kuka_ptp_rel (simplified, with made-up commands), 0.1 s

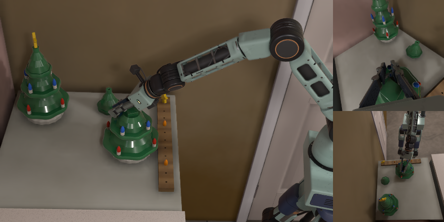R joints -4 37 -1 91 -41 14 51, 756 -14 166, 67 -14 -73, -21 -98 0, 19. Torso joints 418. Camera 434 1155 1269, 9 -73 -67, -98 -18 6

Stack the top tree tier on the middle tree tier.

PTP_REL {A1 0.34, A2 -0.28, A3 0.45, A4 -0.08, A5 0.17, A6 0.38, A7 -0.37}
GRIP(26.9)
